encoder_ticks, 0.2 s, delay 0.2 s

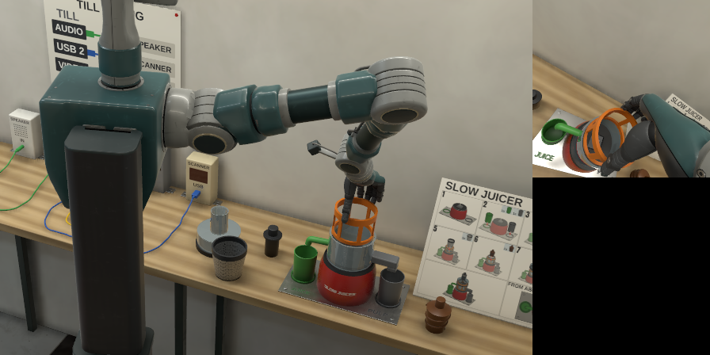R joints 26 114 -74 123 22 -24 96, 317 -483 1005, -1 2 -100, 90 -43 -2, 94, tips 15 -10 124, 21 99 125, 4 100 125, -13 97 122, -28 93 108. Torso joints 836. Base. Camera -1188 -296 1989, 85 1 -52, 5 -100 6
2343,3346,1209,3443,2296,1770,3139,94,15,-10,124,21,99,125,4,100,125,-13,97,122,-28,93,108,836,0,0,2048

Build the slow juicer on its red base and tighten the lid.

2354,3328,1191,3435,2275,1763,3148,80,15,8,128,20,89,126,4,95,126,-13,96,121,-28,93,108,836,0,0,2048
